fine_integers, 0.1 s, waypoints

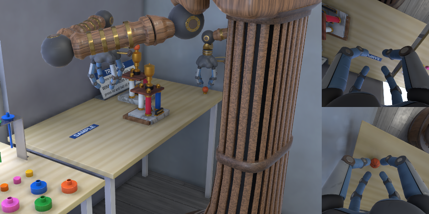R 529 -610 67, 0 0 -100, 24 97 0, 46, tips 0 -33 179, 33 0 178, 0 32 179, -32 0 178. L 525 208 274, 3 -6 -100, -96 28 -4, 63, tips 0 41 178, 41 0 179, 0 -42 179, -41 0 179. Base. Camera -777 1442 874, 58 -72 -37, -77 -63 2
52871,-60955,6653,-3762,-31181,-40,4579,0,-3289,17883,3261,2,17848,-5,3250,17857,-3236,41,17828,52493,20760,27446,18747,-25032,1004,6324,0,4110,17840,4113,41,17912,6,-4174,17895,-4128,-32,17906,0,0,0

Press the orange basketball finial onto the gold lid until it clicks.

52911,-61009,5451,-3769,-31193,-25,4576,0,-3296,17882,3299,3,17862,-6,3310,17885,-3271,41,17841,52528,20700,27410,18745,-25031,1039,6247,0,4134,17848,4151,40,17924,6,-4081,17803,-4162,-44,17917,-70,-78,-3
